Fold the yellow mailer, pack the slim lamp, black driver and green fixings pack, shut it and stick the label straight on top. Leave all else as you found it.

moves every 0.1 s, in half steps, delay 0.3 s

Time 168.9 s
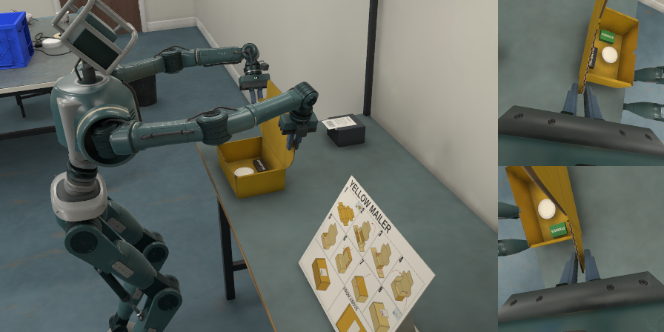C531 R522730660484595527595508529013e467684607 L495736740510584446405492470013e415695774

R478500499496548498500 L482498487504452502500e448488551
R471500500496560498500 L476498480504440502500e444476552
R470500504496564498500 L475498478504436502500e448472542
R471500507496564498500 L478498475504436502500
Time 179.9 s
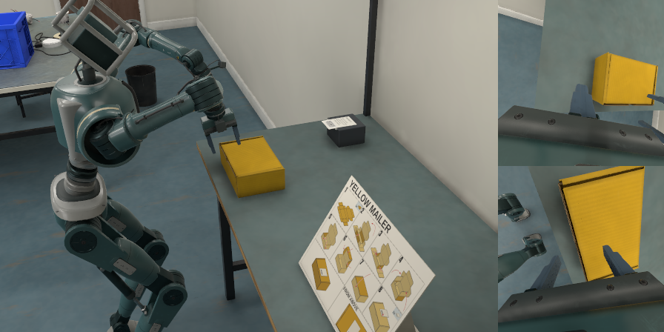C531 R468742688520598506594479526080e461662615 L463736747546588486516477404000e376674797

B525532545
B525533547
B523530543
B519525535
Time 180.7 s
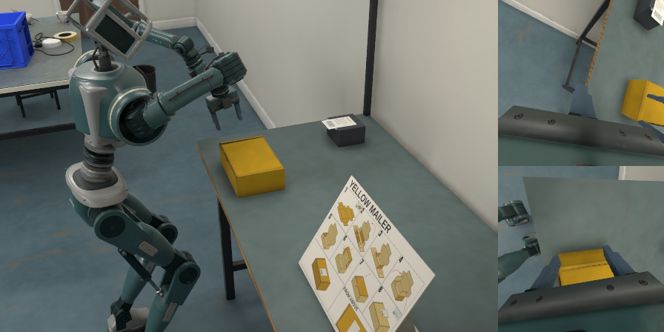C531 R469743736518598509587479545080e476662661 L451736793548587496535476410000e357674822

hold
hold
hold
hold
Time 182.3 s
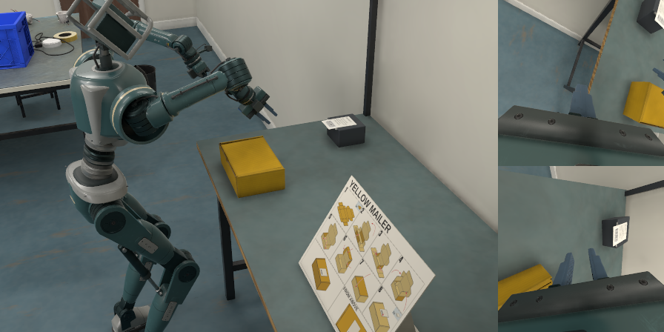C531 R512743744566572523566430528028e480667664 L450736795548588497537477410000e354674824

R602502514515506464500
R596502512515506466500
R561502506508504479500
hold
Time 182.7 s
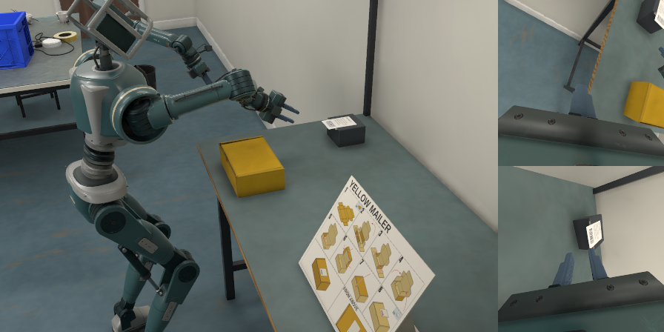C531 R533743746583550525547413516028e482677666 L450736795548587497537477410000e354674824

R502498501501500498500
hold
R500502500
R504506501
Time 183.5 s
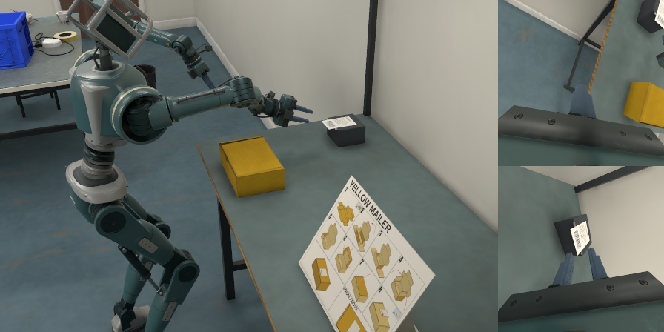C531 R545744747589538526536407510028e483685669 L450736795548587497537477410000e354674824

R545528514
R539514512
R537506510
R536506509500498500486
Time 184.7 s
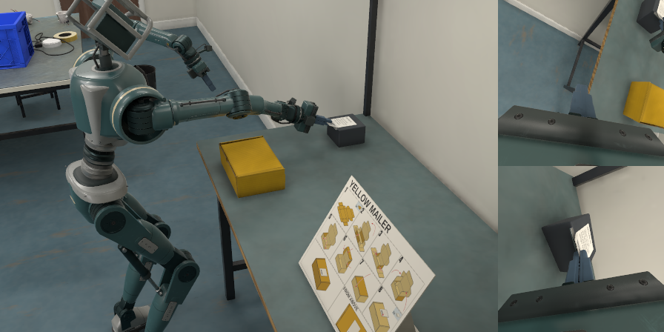C531 R565753752590537524536407509000e479700682 L450736795548587497537477410000e354674824

hold
R493482500e502474494 L514500498510532507540
R488460499 L530502497520564517540
R482440497 L536502495524580521540
R482432491 L535502494522582521540
R470418490 L534500495523582520540
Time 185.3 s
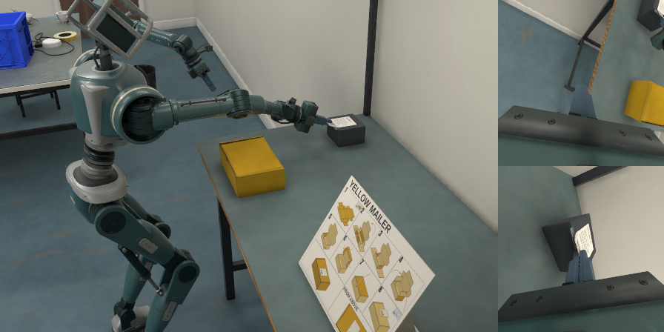C531 R564752752590537524536407510000e480699682 L451736795546588495530479407000e356674824

R461414488 L535500496523582520540
R472442491 L536502495524582521534
R490478497 L536504495524582521500
R500500500 L535504496523582520500
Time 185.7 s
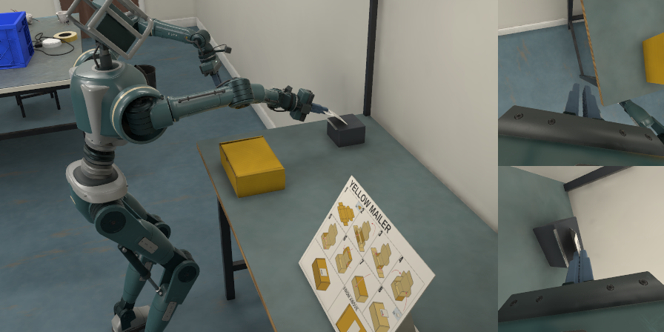C531 R559738751589538525536407510000e482687675 L458737794527596488475495403013e372673821

L532502497521576518500
L520500497514550511500
L508500499506520505500
hold
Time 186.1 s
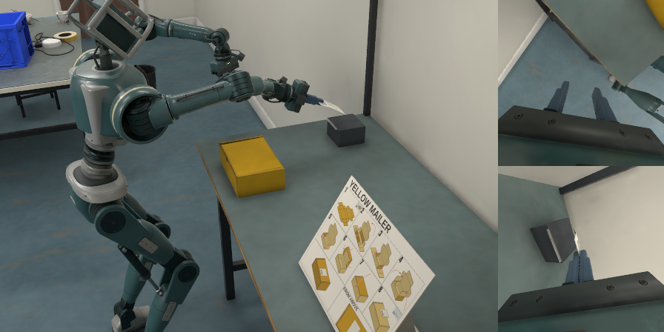C531 R556730750589538525536407510000e482681672 L466737793506600494425501434047e389674813

hold
hold
hold
B497498496
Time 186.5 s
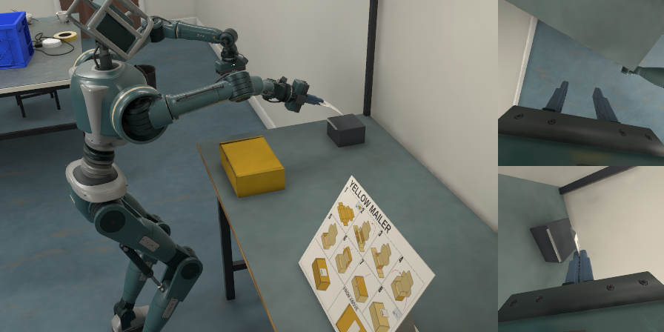C531 R556730750589538524536407510000e482681672 L469737792499600500412499452047e395674808

B490492486
L500498497 B479483471
B469476458
B463472450
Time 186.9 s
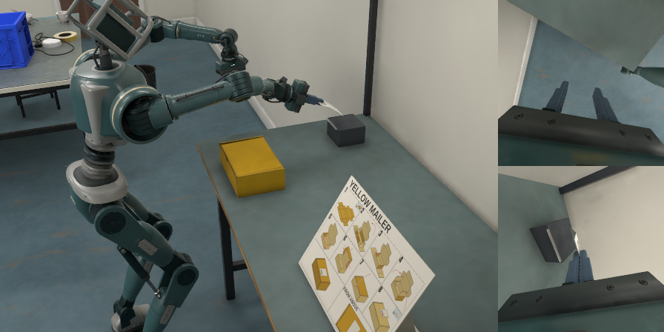C531 R556730750589538524536407510000e482681671 L469737792500600500412500452047e395674808

B462472449
B466474453
B473479462
B483487475
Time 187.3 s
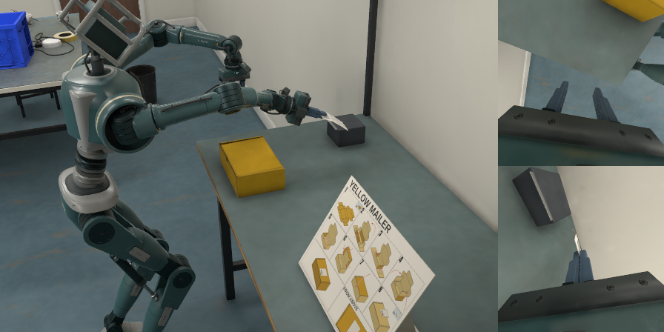C531 R555730715592538514537407506000e473681646 L473737767500600500408500462047e402674791

hold
hold
hold
hold
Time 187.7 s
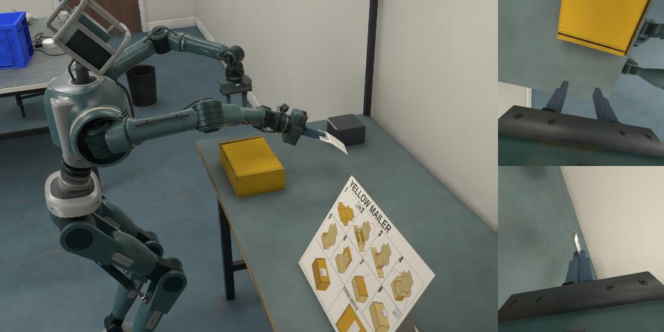C531 R551730679593538504538407501000e461681620 L475736740500600501404500472047e407674773

hold
hold
hold
R457502509500496500500 L502500496
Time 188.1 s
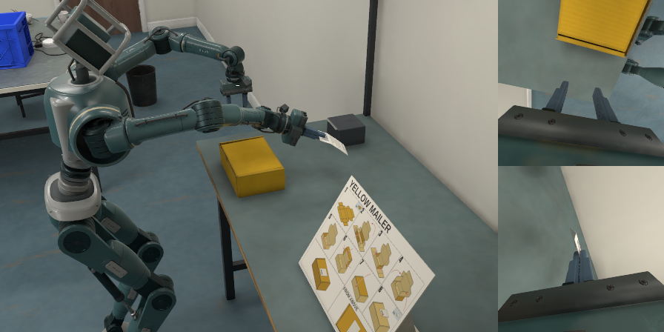C531 R551730681593538504538407501000e461681621 L475737741500600500404500472047e407674773

R412504516500492500500 L502500495
R388502521500488500500 L502500495
R391502520500488500500e494476478
R391506520500490500500e495478487
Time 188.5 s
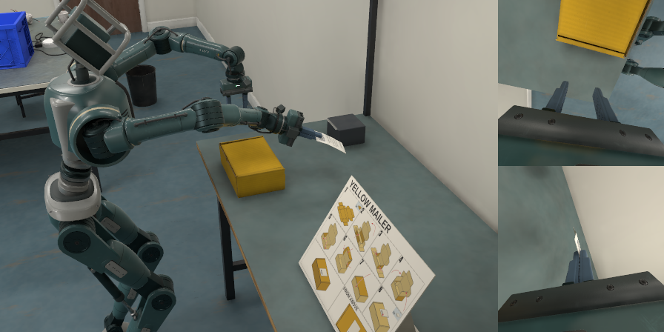C531 R545731681592538506538407502000e461680619 L476737740500600500404500472047e408674773

R391506520500490500500e496484494
R391504520500490500500e496488498
R391504520500490500500e497490507
R392508522500490500500e500494515
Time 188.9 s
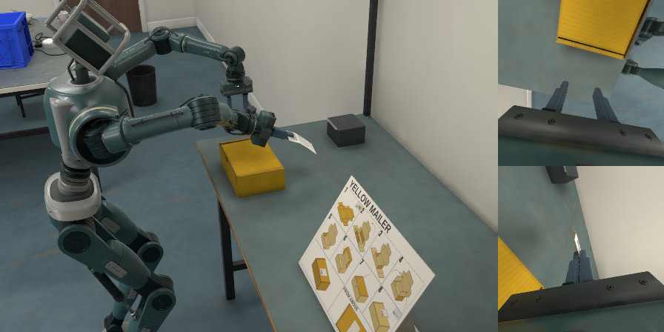C531 R522732686592538513537407505000e460675614 L476737740500600500404500472047e408674772

R393508520500490500500e500498524
R391514520500488500500e501504533
R398514518500490500500e502508536
R435510513500494500500e501508527
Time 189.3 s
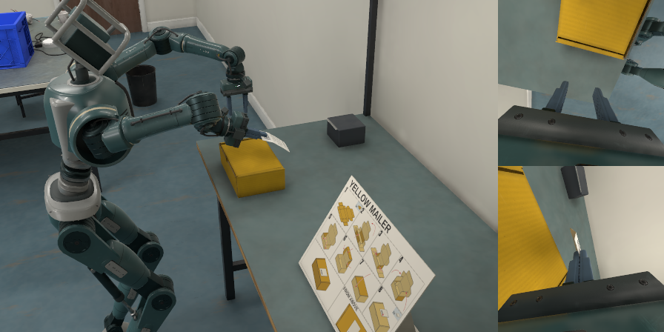C531 R500733690591537520536407508000e460673615 L476737740500600500404500472047e408674772

Re500502511
R500500500
hold
hold
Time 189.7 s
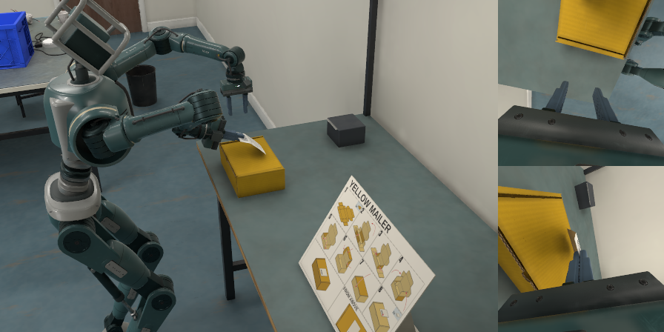C531 R483736693589537525536407510000e460674622 L476737740500600500404500472047e408674772

hold
L499502502
R502502501
hold
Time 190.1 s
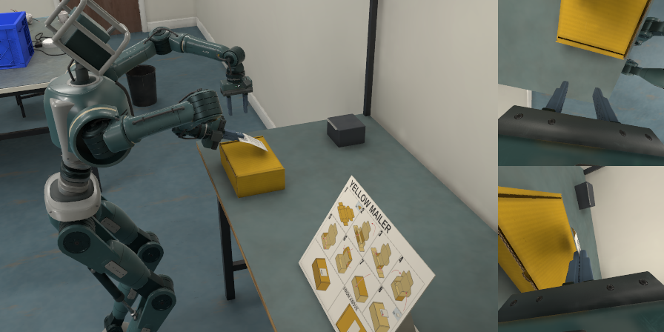C531 R483735693589537525536407510000e460674622 L476737740500600500404500472047e408674772

hold
hold
R499512502
R501522503
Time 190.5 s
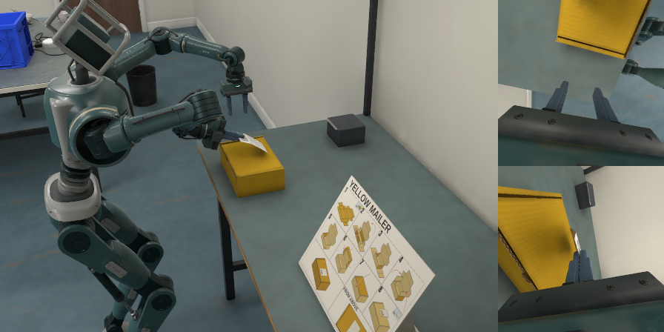C531 R483736693589537525536407510000e460674622 L476737740500600500404500472047e408674772

R499528502
R496526500
R490526498
R489526495
R489528495
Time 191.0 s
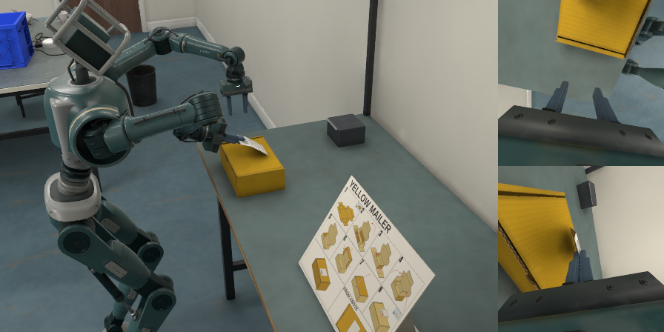C531 R483739693589537525536407510000e460677623 L476737740500600500404500472047e408675772

R490526498
R490526498
R490526498
hold
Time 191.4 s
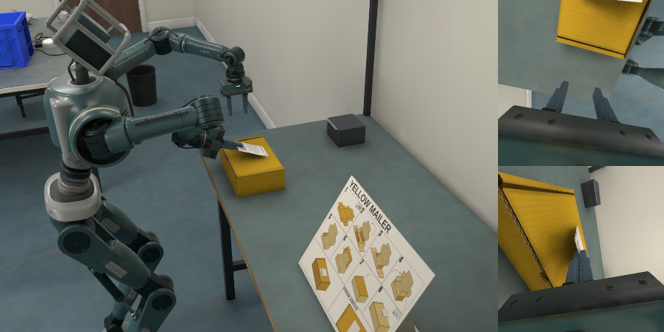C531 R481745693589537525536407510000e461681625 L476737740500600500404500472047e408675772

R498504499500500500510
R498498499
R495496498
R481492494
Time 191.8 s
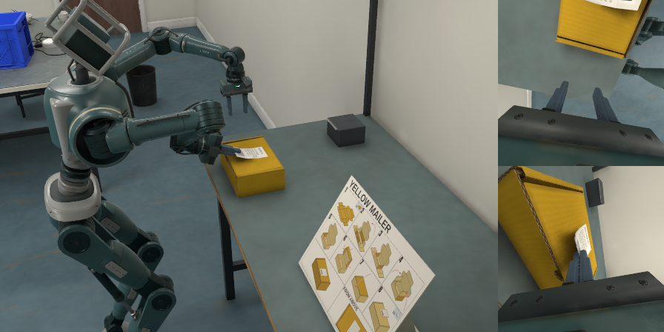C531 R479750692589537525536407510000e461685627 L476737740500600500404500472047e408675772

R467490490e499490508 L502500495
R461488489 L515508456
R467488485499502502535 L528516416501500498500
R492482459495502515500 L536522394
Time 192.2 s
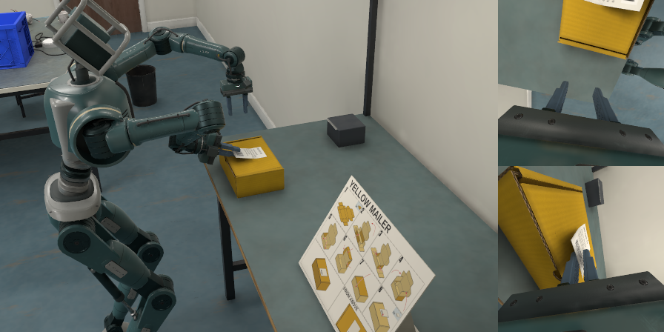C531 R478749692589537525536407510010e461685627 L476737740500600500404500472047e408675772

R517470431492500527500 L537520392
R530464417492500534500 L535520391499502497500
R531464415491500535500 L537520392
R531464415489500535500 L536522394
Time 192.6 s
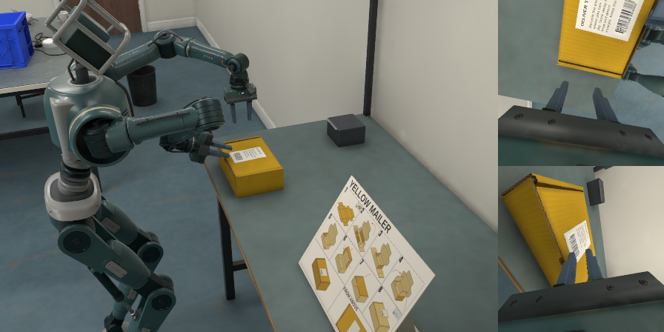C531 R472746687588541524540409511023e461681625 L481740726500600501404500472047e415676763

R533464416489500535500 L534520399501500498500
R532464418491500535500e439490377 L522514435
R529466423493500532500e443506401 L508504477
R517478451494500519500
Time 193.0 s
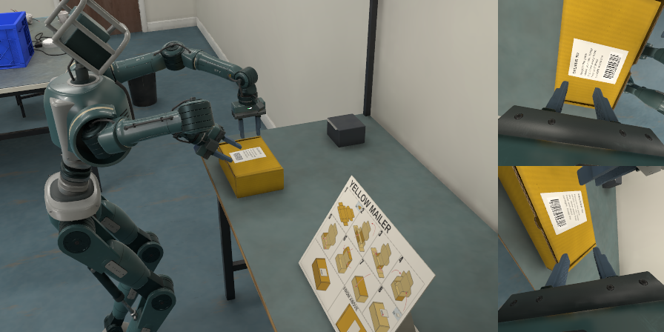C531 R478739670575563521560422517045e455669594 L488744704501600500404501473047e424681743

R505492483497500507500
hold
R500502500
L500504500
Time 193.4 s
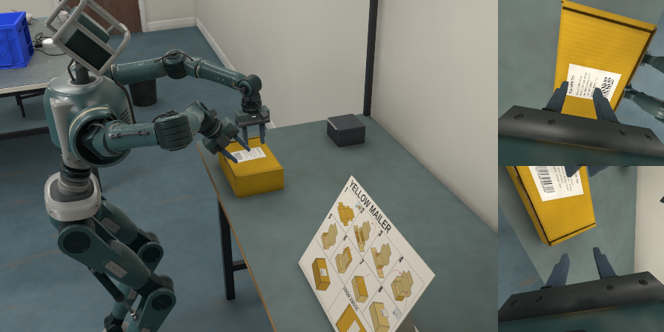C531 R484732655560578517575438521045e444668574 L491746695502600501404502473047e426684734

L497530497500496500500
L494556493500494500500
L496556494
L499538497
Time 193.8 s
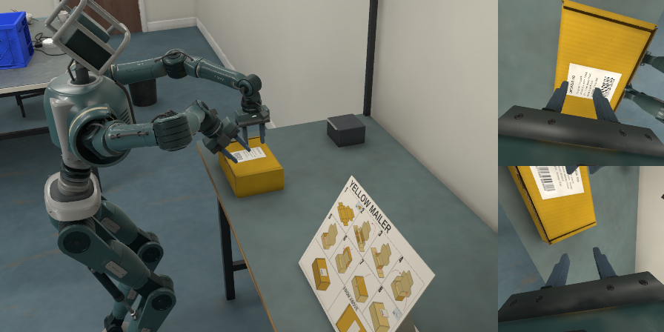C531 R484732655559579517576438521045e444668573 L491746695502600501404502473047e426684735

R500500500 L500518500
hold
L500502500
L496490498
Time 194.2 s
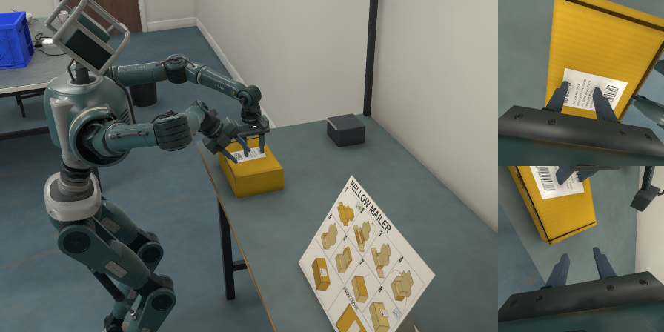C531 R484732655560579517576438521045e444668573 L490755694502600501404502471047e426688734

L483488495
L469492491e493474525
L475508493
L490520498
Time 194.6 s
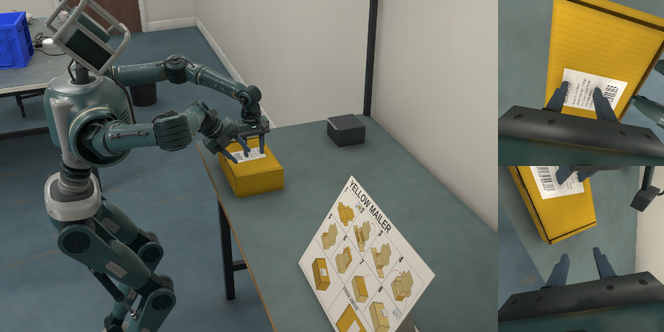C531 R484732655559579517576438521045e444669573 L490755694502600501404502471047e426688734

L500518500
hold
L500498500
L498488499
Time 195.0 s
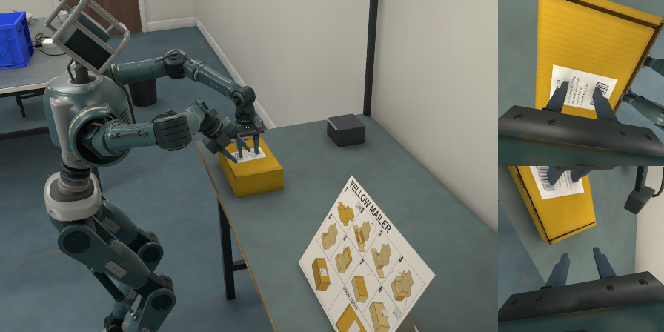C531 R484732655560579517576438521045e444668573 L485755693502600501404503471047e425685738

L483484495
L470492489
L475508491
L490520498
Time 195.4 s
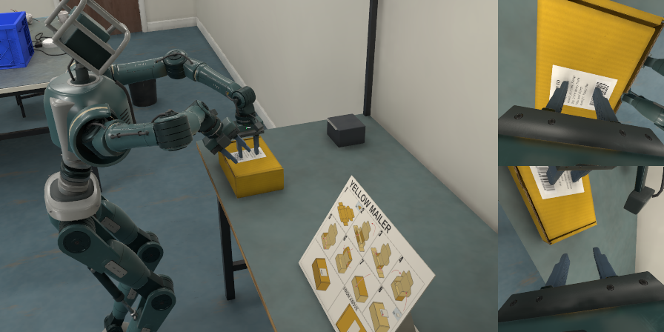C531 R484732655559579517576438521045e444668573 L485755693502600501404502471047e425685738

L498520499
hold
hold
L500510500
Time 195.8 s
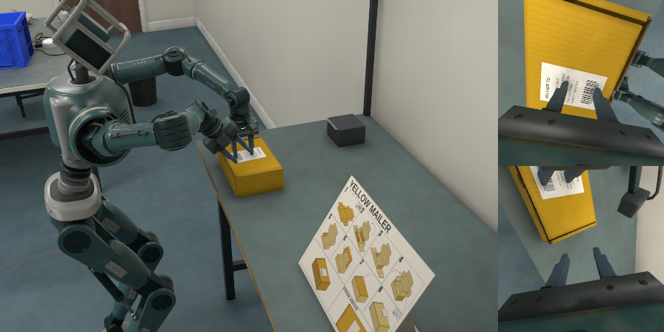C531 R484732655560579517576438521045e444668573 L481755692502600501404503471047e425684741

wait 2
L493466506
L485424515
L469400535
L452408549
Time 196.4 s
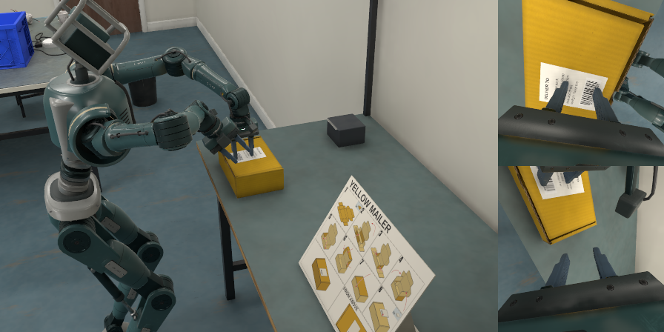C531 R483732655560579517576438521045e444668573 L481756692503600501404503471047e425684740

L446414559
L446422557500500500500
L465450535
hold
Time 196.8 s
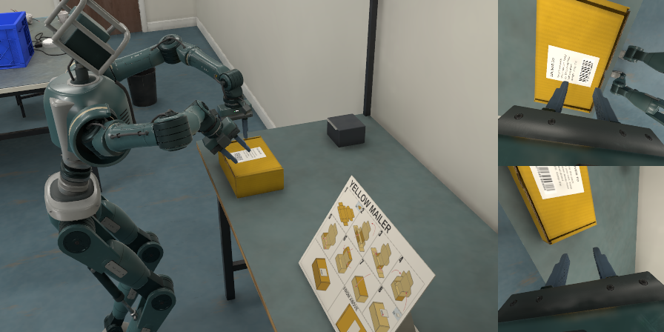C531 R484732655560579517576438521045e444668573 L475739698503600501404503471047e420673750

L500500500
hold
hold
hold
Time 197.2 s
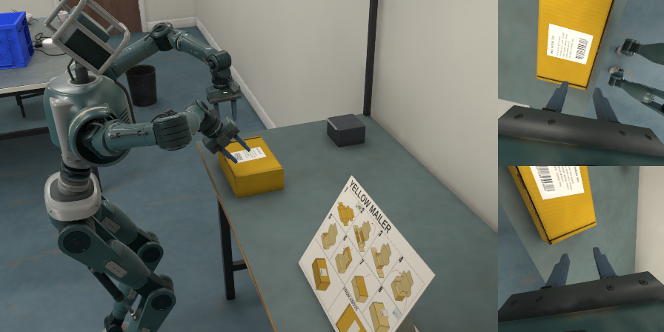C531 R484732655560579517576438521045e444668573 L467728706503600501404503471047e413667760

hold
hold
hold
hold
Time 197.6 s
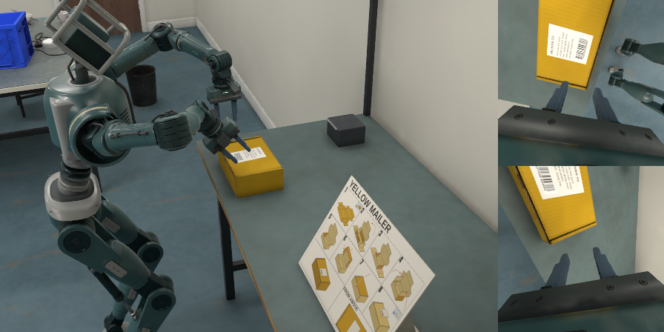C531 R484732655560579517576438521045e444668573 L468728706503600501404503471047e413667759

hold
hold
hold
hold
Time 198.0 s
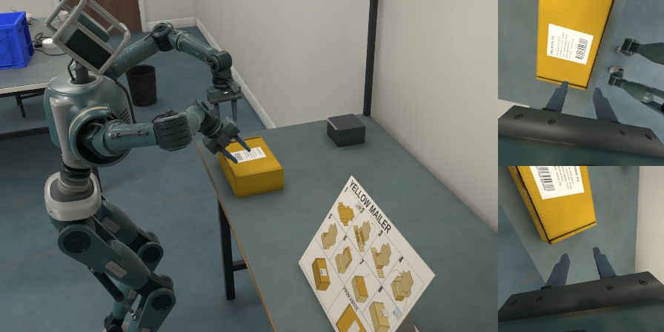C531 R484732655560579517576438521045e444668574 L468728706503600501404503471047e414667759

done
